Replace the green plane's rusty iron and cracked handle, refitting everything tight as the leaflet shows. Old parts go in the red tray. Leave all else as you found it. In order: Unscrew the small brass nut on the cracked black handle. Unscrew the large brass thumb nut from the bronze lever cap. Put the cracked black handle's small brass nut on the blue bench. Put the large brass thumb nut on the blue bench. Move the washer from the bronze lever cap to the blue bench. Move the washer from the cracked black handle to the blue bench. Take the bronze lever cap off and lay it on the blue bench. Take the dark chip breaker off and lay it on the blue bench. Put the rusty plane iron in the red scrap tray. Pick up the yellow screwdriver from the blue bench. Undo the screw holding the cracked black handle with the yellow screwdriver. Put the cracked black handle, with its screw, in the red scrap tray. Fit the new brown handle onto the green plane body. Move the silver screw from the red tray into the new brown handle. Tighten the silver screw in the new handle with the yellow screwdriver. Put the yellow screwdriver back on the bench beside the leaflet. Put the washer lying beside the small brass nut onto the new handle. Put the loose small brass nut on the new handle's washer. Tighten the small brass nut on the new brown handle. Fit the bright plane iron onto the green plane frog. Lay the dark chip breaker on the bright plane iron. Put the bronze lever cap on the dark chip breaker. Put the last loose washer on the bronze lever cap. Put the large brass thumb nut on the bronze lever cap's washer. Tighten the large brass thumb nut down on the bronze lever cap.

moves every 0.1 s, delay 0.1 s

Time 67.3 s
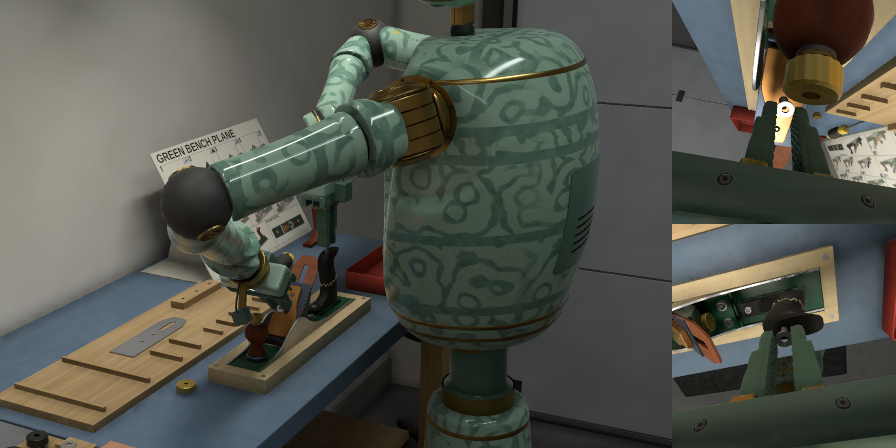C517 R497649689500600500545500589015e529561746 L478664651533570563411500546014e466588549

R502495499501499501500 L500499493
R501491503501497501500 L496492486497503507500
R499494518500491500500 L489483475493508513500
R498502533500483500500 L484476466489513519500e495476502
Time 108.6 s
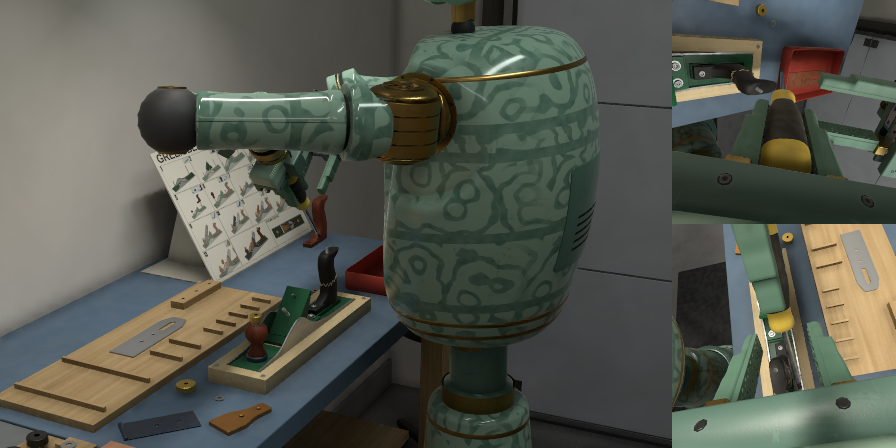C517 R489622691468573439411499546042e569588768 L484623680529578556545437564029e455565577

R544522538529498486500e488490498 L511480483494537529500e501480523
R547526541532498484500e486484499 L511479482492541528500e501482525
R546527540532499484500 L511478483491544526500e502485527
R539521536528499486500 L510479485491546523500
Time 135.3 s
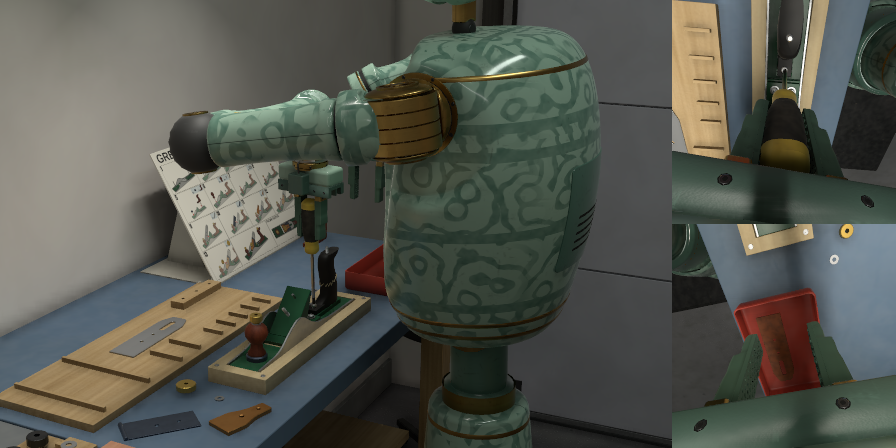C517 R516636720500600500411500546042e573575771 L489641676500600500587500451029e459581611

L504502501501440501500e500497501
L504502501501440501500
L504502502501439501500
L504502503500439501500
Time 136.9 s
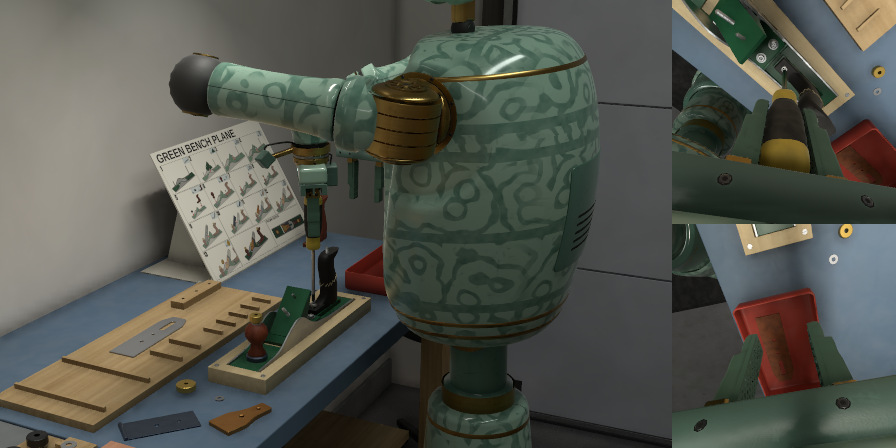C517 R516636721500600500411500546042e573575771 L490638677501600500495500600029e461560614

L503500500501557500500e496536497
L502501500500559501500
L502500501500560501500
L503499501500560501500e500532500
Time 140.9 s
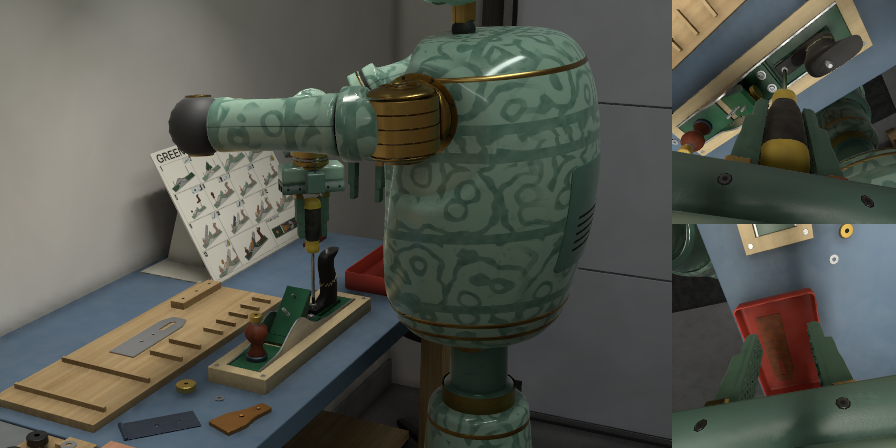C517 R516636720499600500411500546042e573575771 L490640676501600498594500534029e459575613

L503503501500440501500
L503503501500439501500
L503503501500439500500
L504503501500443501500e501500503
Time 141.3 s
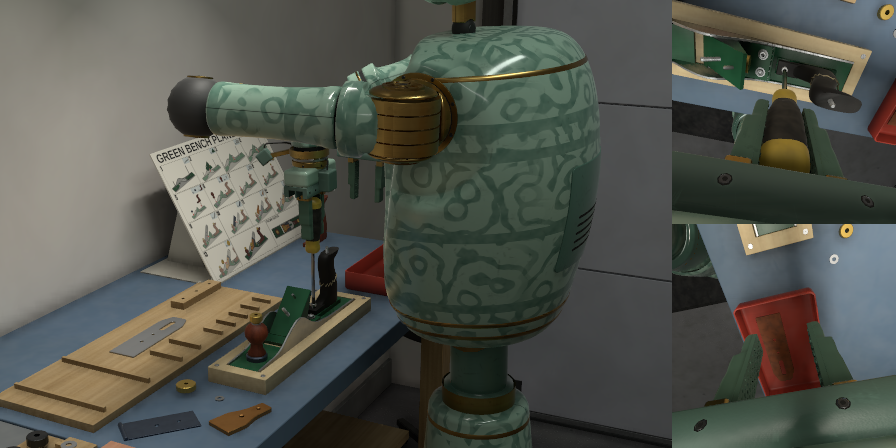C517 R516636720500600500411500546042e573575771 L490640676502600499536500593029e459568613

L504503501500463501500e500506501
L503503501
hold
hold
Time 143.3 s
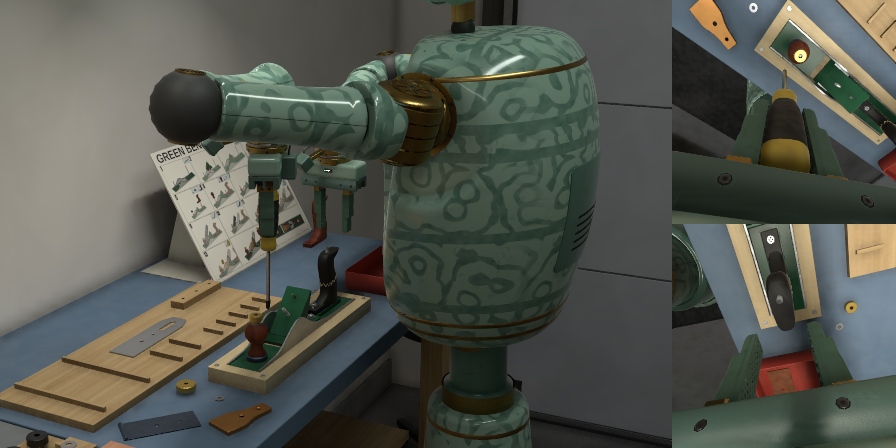C517 R499643692500600501411500546042e539578755 L473622624500600500504500600029e465557550

R496503489
hold
hold
hold
hold
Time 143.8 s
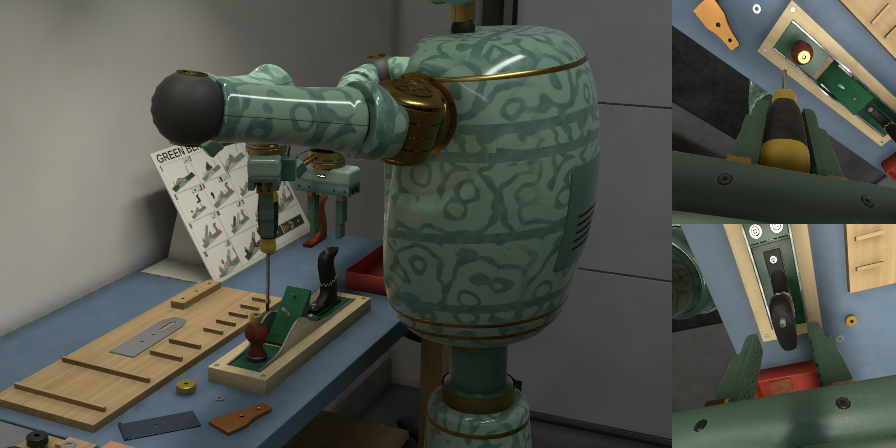C517 R497644689500600500411500546042e534579751 L473622624500600500504500600029e465558549

hold
L504500499
L504501499
hold
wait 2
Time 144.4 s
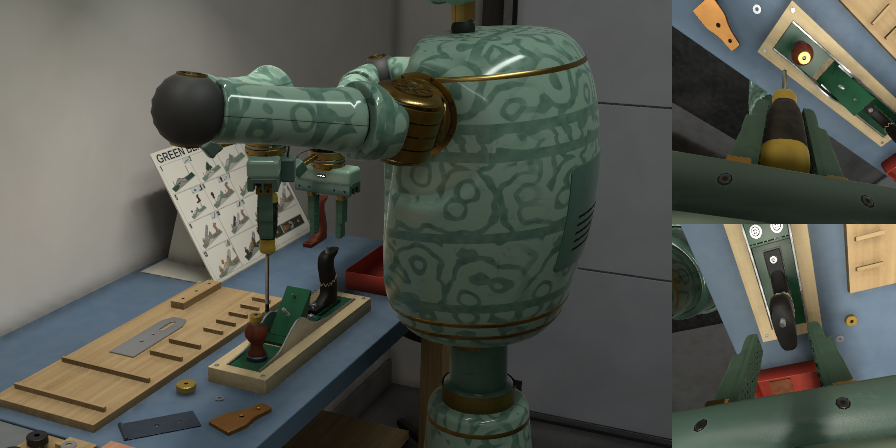C517 R497644689500600500411500546042e534579751 L473622624500600500504500600029e465558549

R501506497
R501513497
R502524497
R502533498
R502536498e505537494
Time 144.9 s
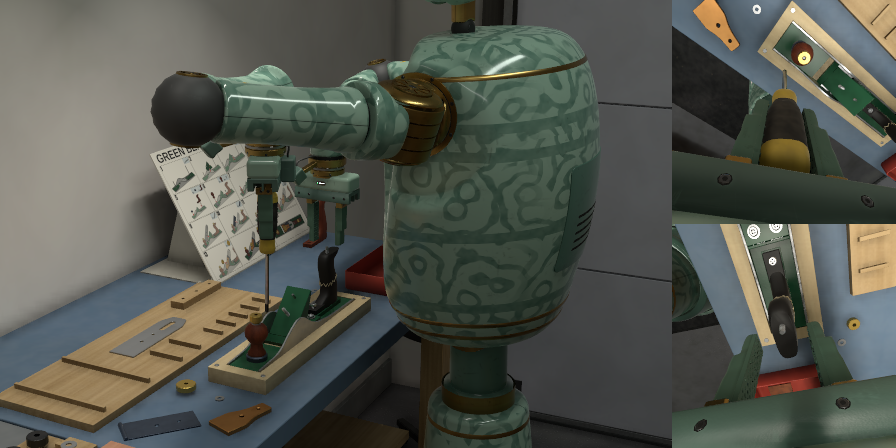C517 R497649689500600500411500546042e535583751 L473622624500600500504500600029e465558549

R502534498
R502527498
R502519498
R502510498
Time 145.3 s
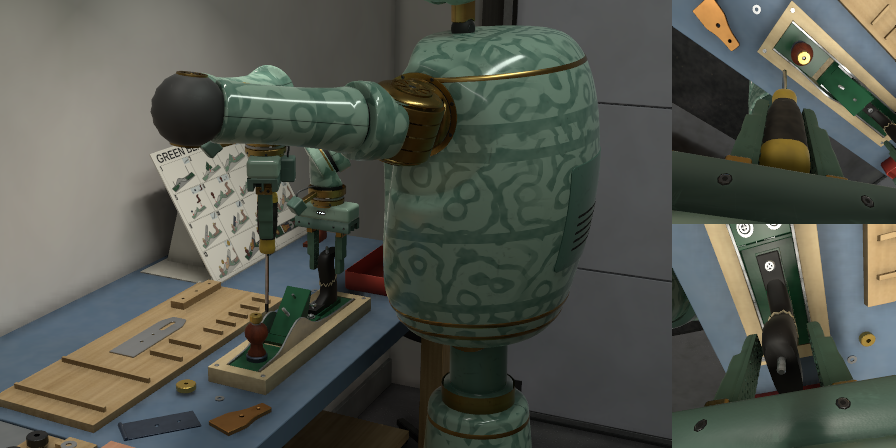C517 R497663689500600500411500546042e537594750 L473622624500600500504500600029e465558549

hold
hold
R502500498500500500460
R502501498501500500460
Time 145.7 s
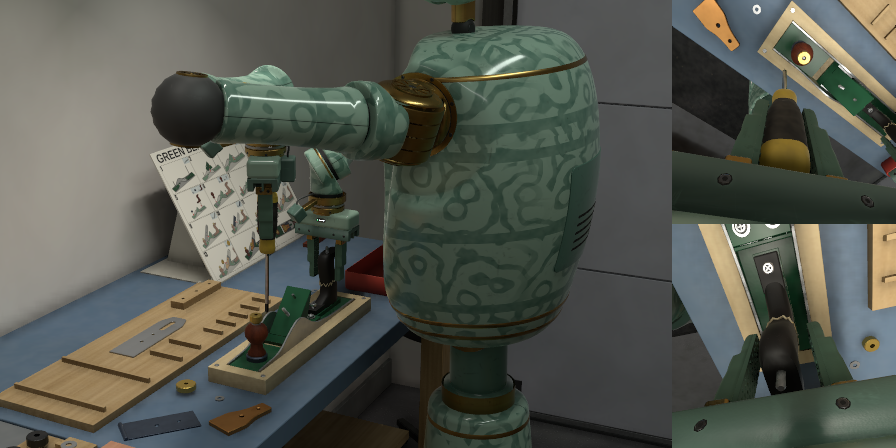C517 R497665689500600500411500546042e537596749 L473622624500600500504500600029e465558549

R502501498501500500470
hold
hold
R501499499
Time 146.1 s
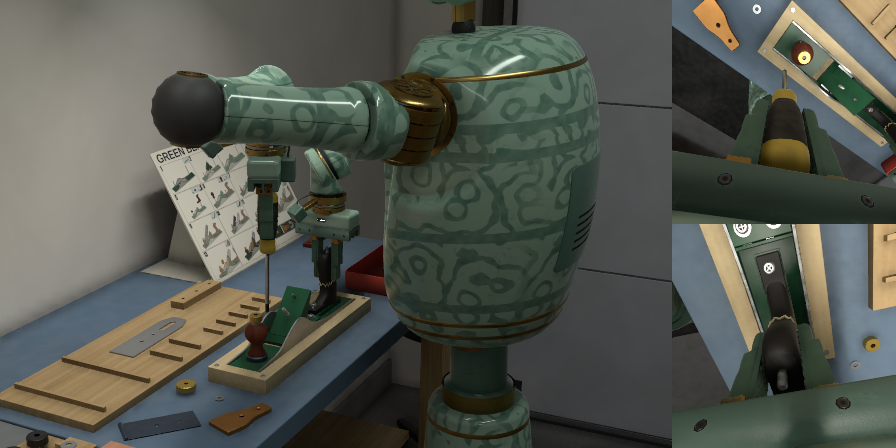C517 R497665689500600500411500546025e537596749 L473622624500600500504500600029e465558549

R501497499
R501496499
R501498498
hold
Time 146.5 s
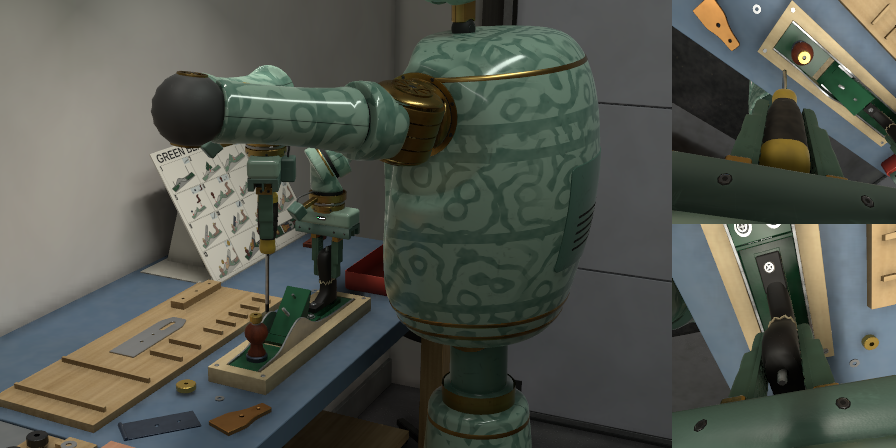C517 R497664689500600500411500546025e537595749 L473622624500600500504500600029e465558549

hold
R501492498
R502483498
R502471498
R502462498
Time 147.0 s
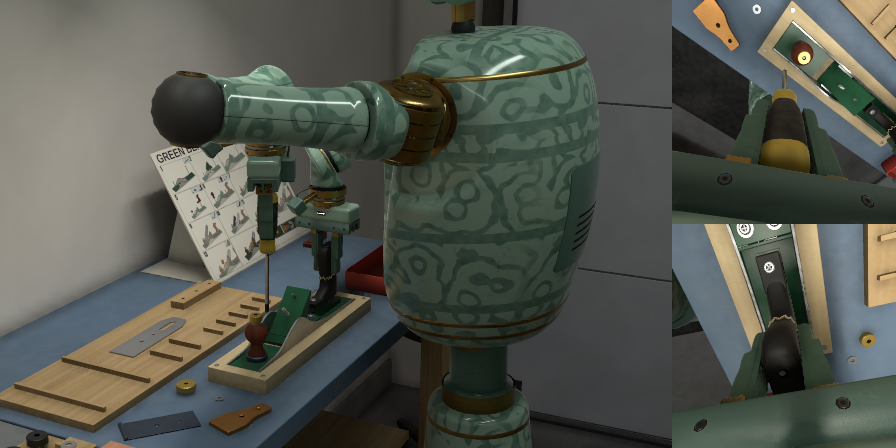C517 R497661689500600500411500546025e537592750 L473622624500600500504500600029e465558549

R502456497
R502455497
R502458497
R502462498500500500500
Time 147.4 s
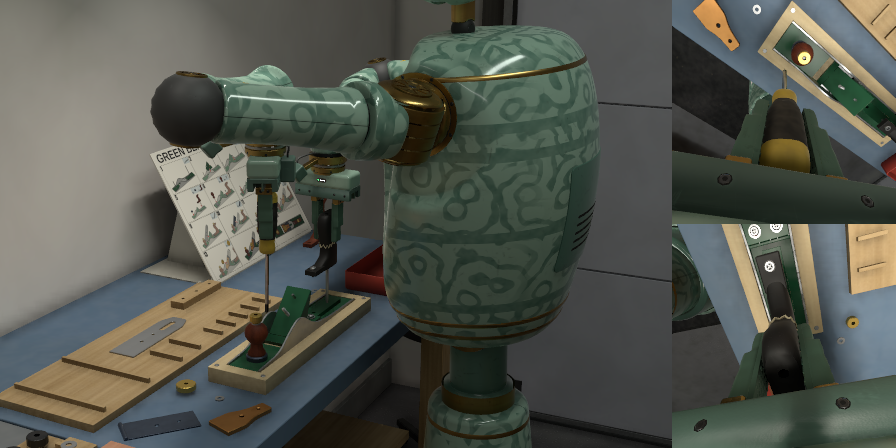C517 R497644689500600500411500546025e534579751 L473622624500600500504500600029e465558549

R503468501
R505475506 L505499500
R510484519
R516493534e530512524
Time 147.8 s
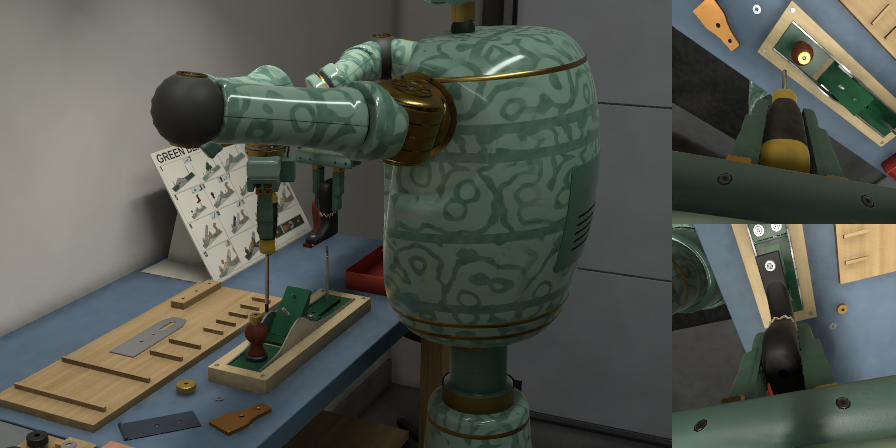C517 R498631691500600500411500546025e536568753 L473622624500600500504500600029e465558549

R521501546500499500500e542520530
R525507550
R528514548
R530522545
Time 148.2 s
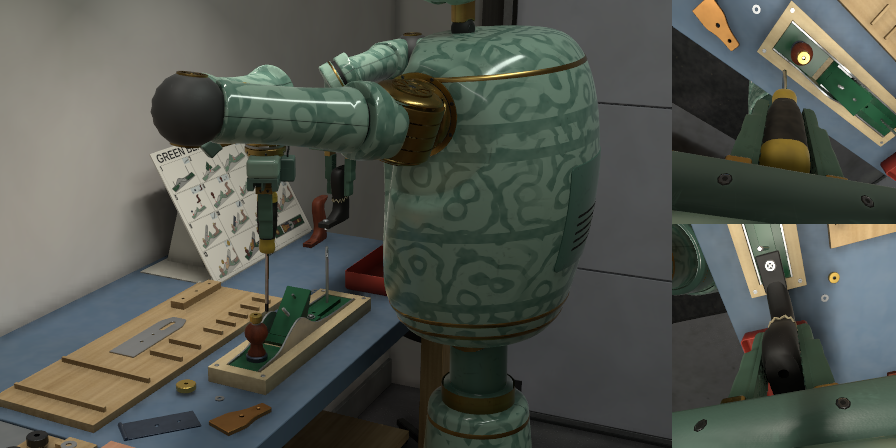C517 R504630709500600499411500546025e555570765 L473622624500600500504500600029e465558549

R531527544
R531530543
R531532544501499500500
R531532544
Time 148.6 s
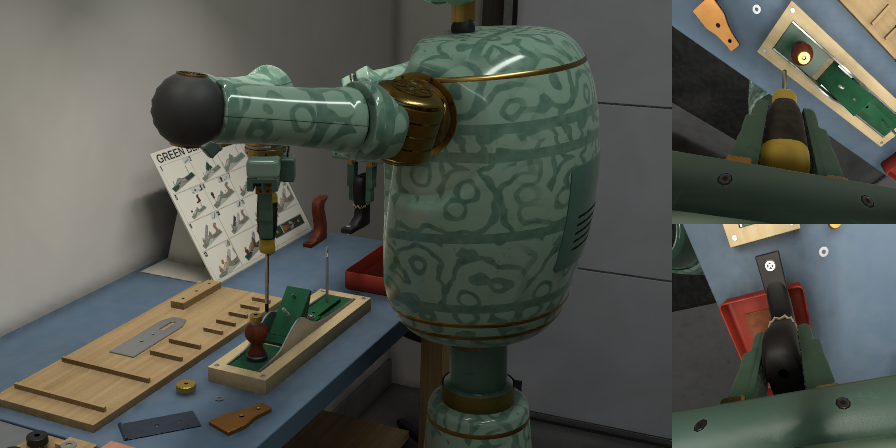C517 R515640729500600499411500546025e580577772 L473622624500600500504500600029e465558549

R529530542501500500500
R525526538501501500500
R518520529
R513513519
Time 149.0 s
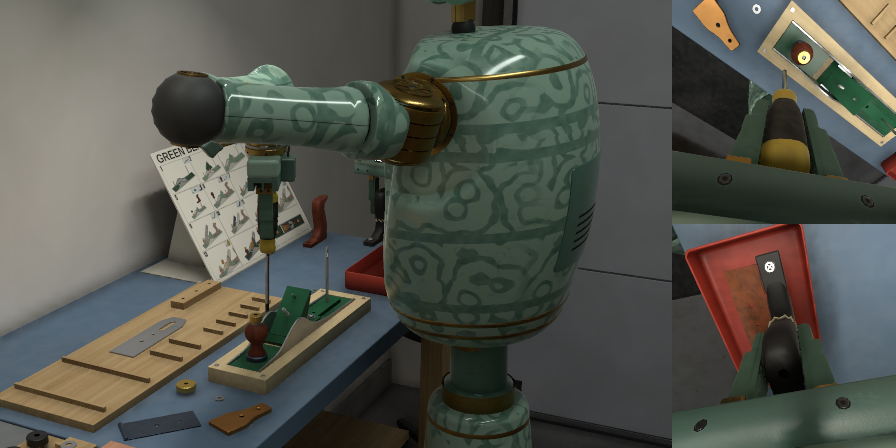C517 R527652746500600499411501546025e601579771 L473622624500600500504500600029e465558549

R507507509
R504503503501500501500
hold
hold
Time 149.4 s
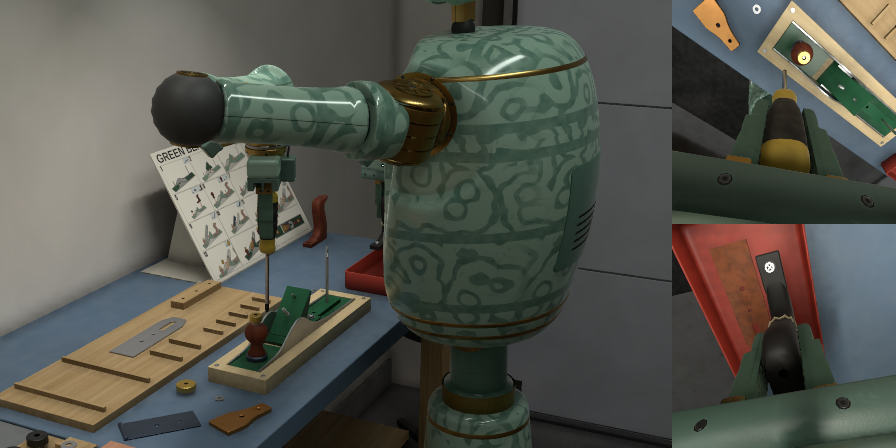C517 R530655751500600500411500546025e605579770 L473622624500600500504500600029e465558549

hold
hold
R503502500
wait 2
R502511500
R502521500
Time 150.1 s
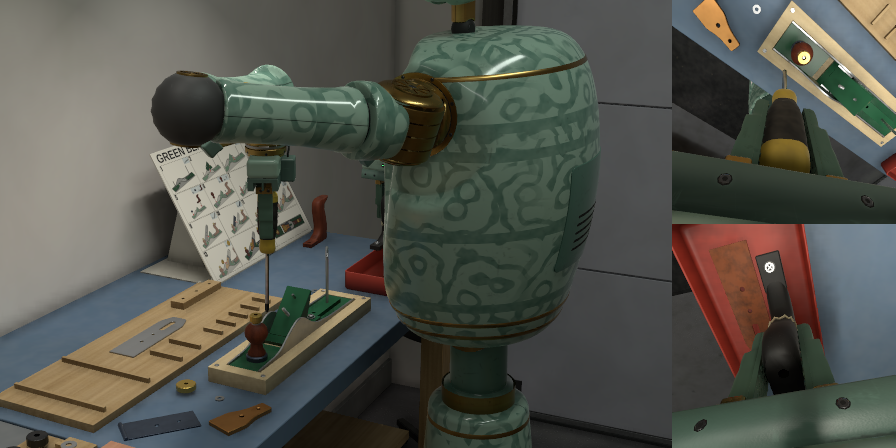C517 R530655751499600500411499546025e605579770 L473622624500600500504500600029e465558549

R502531501 L504500500500501500500
R502536501501499500500
R503532500
R503523500
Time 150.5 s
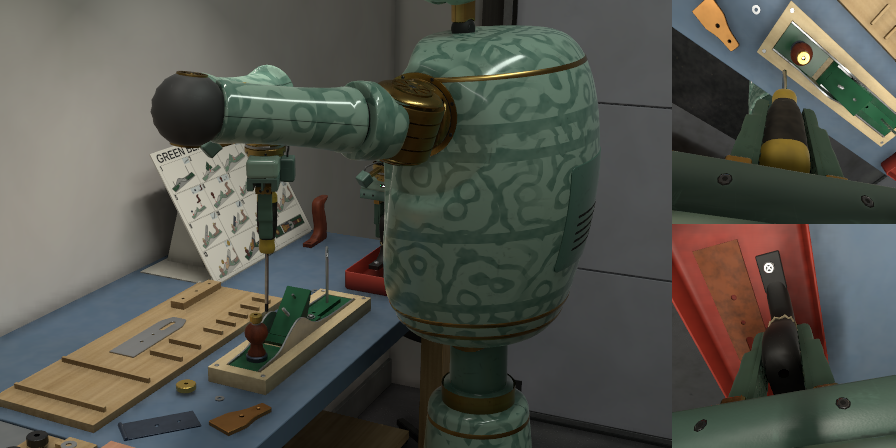C517 R529668751500600500411500546025e602583770 L473622624500600500504500600029e465558549

R503516500
R503512500500500500500
R504508500
L505500499
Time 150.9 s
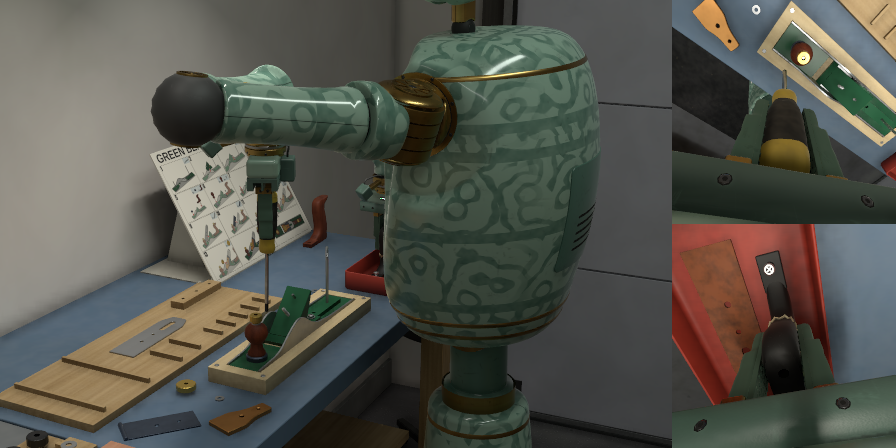C517 R529673751500600500411500546025e600585770 L473622624500600500504500600029e465558549

hold
hold
R502501499
hold
hold
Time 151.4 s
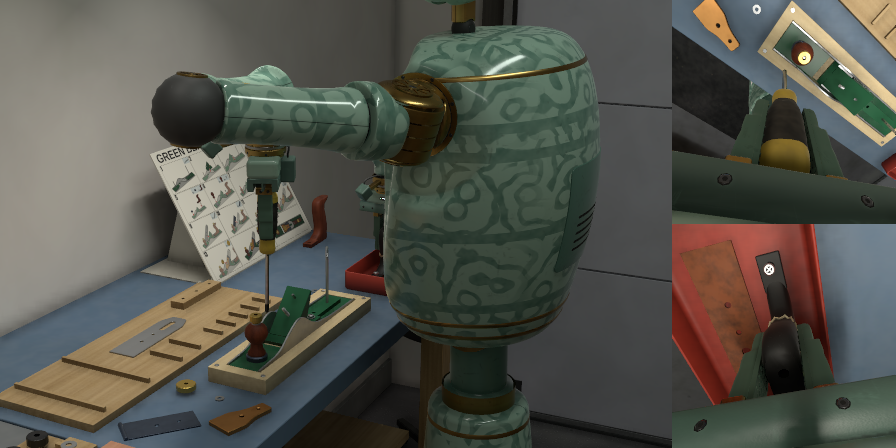C517 R529673751500600500411500546025e600585770 L473622624500600500504500600029e465558549

R504501500
hold
R503502500500500500519
hold
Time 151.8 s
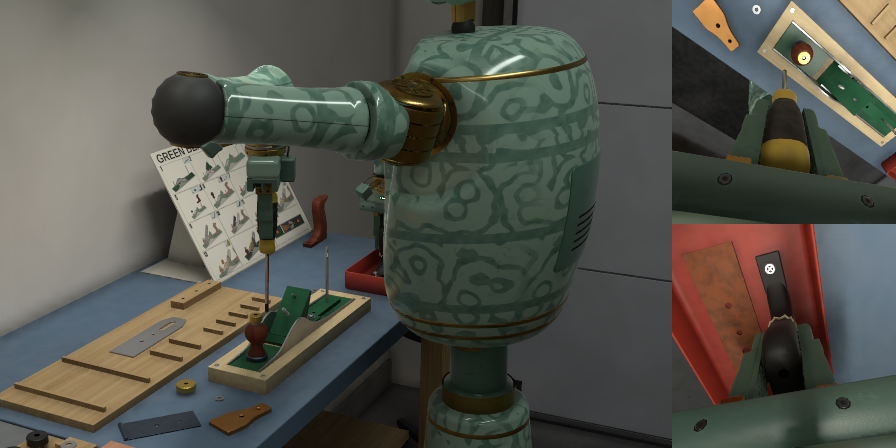C517 R529672751500600500411500546027e600585770 L473622624500600500504500600029e465558549

hold
hold
R504500500501500500500
R504495501
R505487502
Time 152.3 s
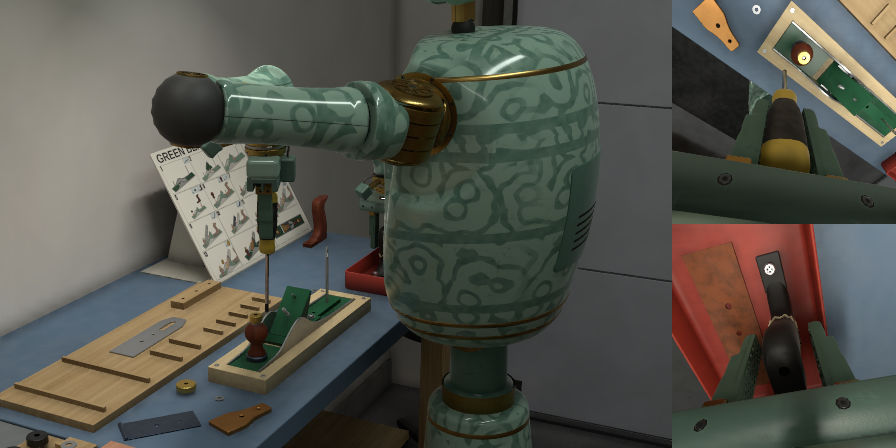C517 R529672751500600499411500546044e600585770 L473622624500600500504500600029e465558549

R504475501
R504466500501499500500
R506462499501497499500
R511460500501491499500
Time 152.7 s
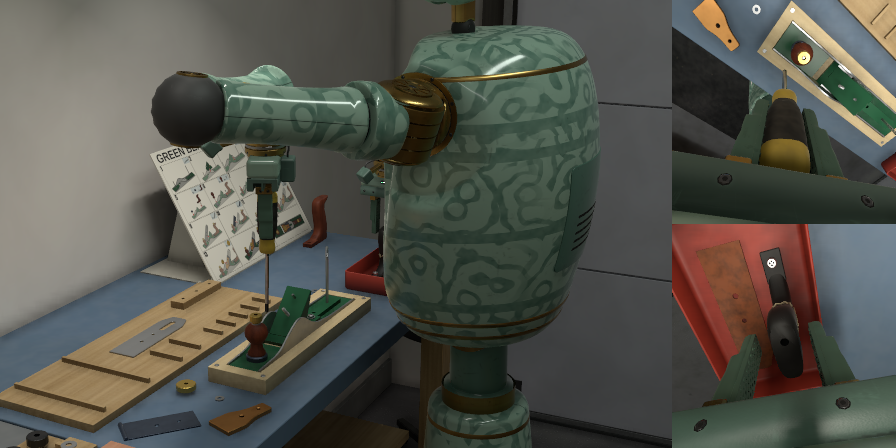C517 R529662751499600500411499546044e603581770 L473622624500600500504500600029e465558549

R521458498500480500500
R532461498500471500500
R543475497500467499500
R546489498501469499500
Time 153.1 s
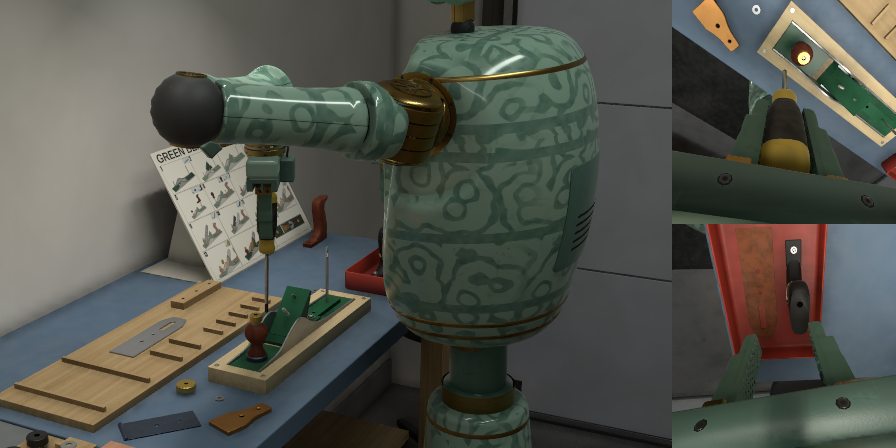C517 R536645751499600500403499523044e614574768 L473622624500600500504500600029e465558549

R539498500501477500500
R528502501500485499500
R516503502
hold
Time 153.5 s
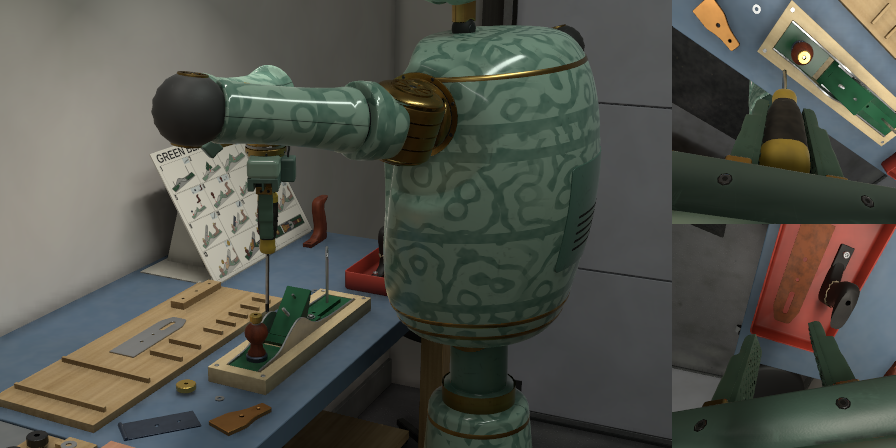C517 R550641749500600500401500488044e628568761 L473622624500600500504500600029e465558549

R504503502500500500500
hold
hold
hold
hold
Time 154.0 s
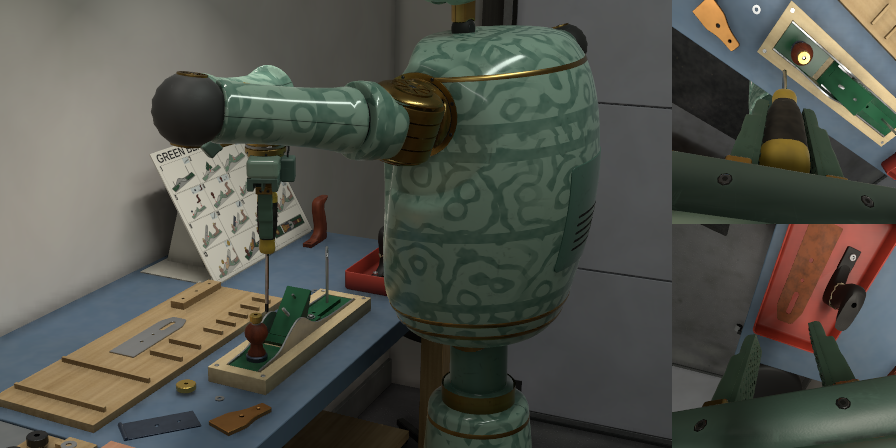C517 R551641749500600500401500486044e629567760 L473622624500600500504500600029e465558549

R505502502
hold
R505503502
R505503502
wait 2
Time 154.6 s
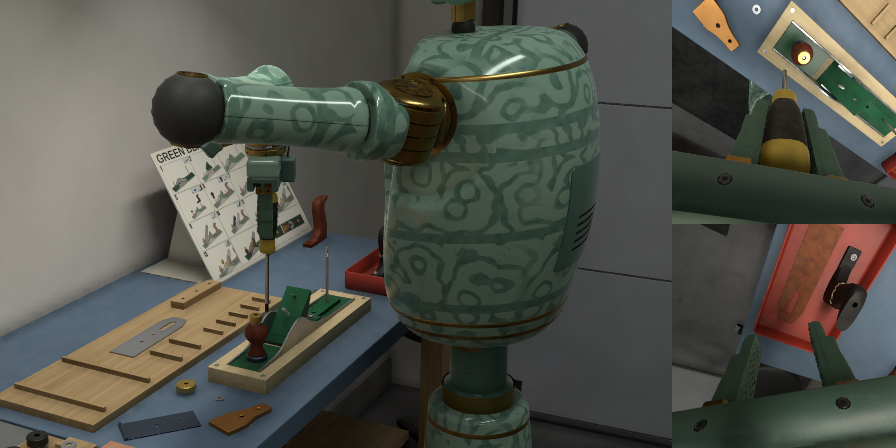C517 R551641750500600500401500486044e629567760 L473622624500600500504500600029e465558549

B500500507
B500500522
B500500539
B500500553
